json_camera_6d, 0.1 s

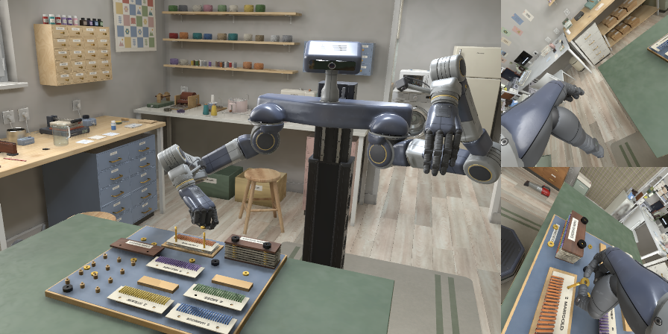R -142 189 1312, -2 96 29, 80 19 -57, 5, tips 17 32 107, 18 60 107, 6 45 63, -11 43 56, -22 42 51. L 423 -11 1017, -3 96 29, 36 -26 90, 96, tips 15 12 123, 21 -106 124, 4 -106 125, -13 -107 122, -28 -104 102. Base. Camera 1482, 3 -96 -29
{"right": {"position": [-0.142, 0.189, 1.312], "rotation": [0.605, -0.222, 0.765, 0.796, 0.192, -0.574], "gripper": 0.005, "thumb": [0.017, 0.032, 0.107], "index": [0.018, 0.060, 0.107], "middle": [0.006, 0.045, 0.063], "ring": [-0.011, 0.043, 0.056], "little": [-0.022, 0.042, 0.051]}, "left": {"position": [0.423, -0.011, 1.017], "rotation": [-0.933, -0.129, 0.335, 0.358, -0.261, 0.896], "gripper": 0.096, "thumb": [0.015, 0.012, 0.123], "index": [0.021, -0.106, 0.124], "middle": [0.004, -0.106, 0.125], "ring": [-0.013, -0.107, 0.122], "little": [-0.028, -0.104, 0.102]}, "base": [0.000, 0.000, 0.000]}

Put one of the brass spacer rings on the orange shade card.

{"right": {"position": [-0.141, 0.197, 1.318], "rotation": [0.605, -0.231, 0.762, 0.796, 0.193, -0.573], "gripper": 0.000, "thumb": [0.019, 0.044, 0.101], "index": [0.020, 0.050, 0.102], "middle": [0.006, 0.044, 0.063], "ring": [-0.011, 0.043, 0.056], "little": [-0.021, 0.041, 0.051]}, "left": {"position": [0.423, -0.011, 1.017], "rotation": [-0.933, -0.129, 0.335, 0.358, -0.262, 0.896], "gripper": 0.096, "thumb": [0.015, 0.012, 0.123], "index": [0.021, -0.106, 0.124], "middle": [0.004, -0.106, 0.125], "ring": [-0.013, -0.107, 0.122], "little": [-0.028, -0.104, 0.102]}, "base": [0.000, 0.000, 0.000]}
